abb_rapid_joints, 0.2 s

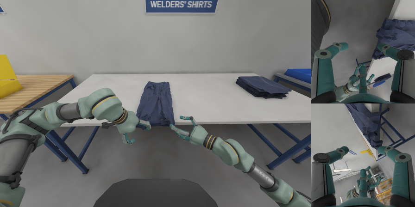R joints 18 48 -30 133 -151 38 66, 489 -115 82, 70 69 -16, -67 56 -50, 80, tips 0 -48 147, 41 24 146, -41 24 146. L joints 82 37 -68 133 -141 113 89, 434 84 106, 34 -27 -90, 81 57 13, 81, tips 0 48 146, 42 -24 147, -42 -24 146. Torso joints 265. Base. Head 0 36. Camera 113 0 497, 81 0 -59, 0 -100 0
T_ROB_R: MoveAbsJ [17.9,47.8,-29.8,132.9,-151.2,37.7,65.9], vmax, fine, tool0;
T_ROB_R: g_MoveTo 79.7;
T_ROB_R: Set_thumb [0.0,-47.6,146.6];
T_ROB_R: Set_index [41.5,23.9,146.4];
T_ROB_R: Set_middle [-41.5,24.2,146.3];
T_ROB_L: MoveAbsJ [81.9,37.0,-68.3,132.9,-141.4,112.5,88.8], vmax, fine, tool0;
T_ROB_L: g_MoveTo 80.7;
T_ROB_L: Set_thumb [0.0,48.3,146.2];
T_ROB_L: Set_index [42.0,-23.7,146.5];
T_ROB_L: Set_middle [-42.0,-24.1,146.1];
Set_torso [265.3];
Set_base [0.0,0.0,0.0];
Set_head [0.1,35.6];

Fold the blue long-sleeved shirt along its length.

T_ROB_R: MoveAbsJ [16.3,47.3,-29.9,131.7,-151.9,35.1,66.1], vmax, fine, tool0;
T_ROB_R: g_MoveTo 80.3;
T_ROB_R: Set_thumb [0.0,-47.8,146.7];
T_ROB_R: Set_index [41.6,23.5,146.3];
T_ROB_R: Set_middle [-41.6,24.5,146.1];
T_ROB_L: MoveAbsJ [76.4,44.0,-65.0,135.3,-141.2,101.6,80.7], vmax, fine, tool0;
T_ROB_L: Set_thumb [0.0,48.4,146.2];
T_ROB_L: Set_index [41.5,-24.4,146.0];
T_ROB_L: Set_middle [-42.1,-24.2,146.0];
Set_base [0.0,-0.2,0.0];
